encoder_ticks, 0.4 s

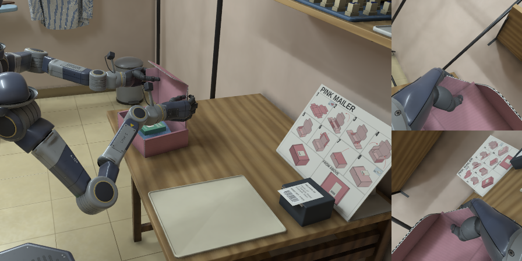R joints 40 47 -70 95 -14 -38 143, 671 -112 980, 72 69 -7, 70 -72 0, 9, tips 16 38 123, 21 61 125, 4 62 125, -13 62 122, -28 65 109. L joints 44 74 -97 93 163 42 2, 675 109 976, 69 -72 -8, -72 -69 0, 12, tips 15 -35 123, 21 -60 124, 4 -63 125, -12 -61 122, -28 -71 109. Torso joints 464. Base. Camera -50 -1252 1596, 49 72 -49, 84 -54 5
2508,2584,1252,3125,1892,1618,3678,9,16,38,123,21,61,125,4,62,125,-13,62,122,-28,65,109,2548,2891,944,3111,3897,2528,2073,12,15,-35,123,21,-60,124,4,-63,125,-12,-61,122,-28,-71,109,464,0,0,2048

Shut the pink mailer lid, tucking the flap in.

2658,2600,1177,3162,1993,1712,3628,36,15,21,124,21,70,125,4,71,125,-13,72,122,-28,75,109,2669,2880,928,3141,3857,2413,2088,33,15,-23,124,21,-70,125,4,-72,125,-12,-72,122,-28,-79,109,465,0,0,2048
